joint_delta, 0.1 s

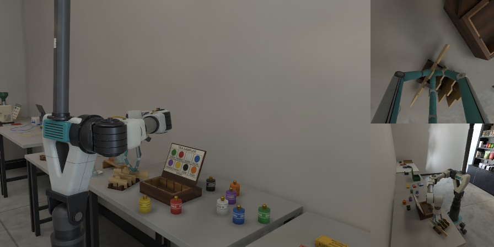R joints 95 -10 -98 48 -85 85 47, 583 212 75, 1 0 -100, -98 -18 -1, 1, tips 0 -9 199, 5 4 199, -4 4 199. Torso joints 308. Base. Camera -657 -987 610, 81 56 -16, 57 -82 1

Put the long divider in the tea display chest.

R524545512561510515533508t500515494i484489492m515489492 B500500500
